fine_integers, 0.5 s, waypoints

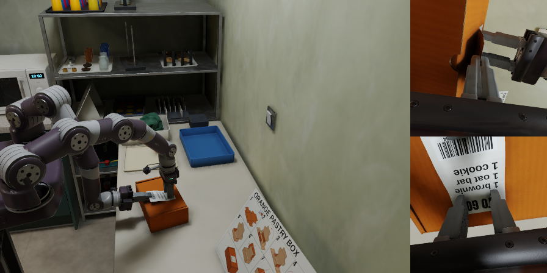R 544 21 898, 0 0 -100, 0 100 0, 34. L 453 23 904, 98 -1 -18, 18 0 98, 0. Base. Camera 220 -1077 1803, 36 80 -48, 92 -40 2
54354,2050,89752,-8,31415,36,3438,45293,2291,90373,13466,13318,11073,16,0,0,0

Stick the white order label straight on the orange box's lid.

54388,1988,89258,-3,31435,99,3436,43878,2304,90949,13526,13209,11079,1316,1,6,0
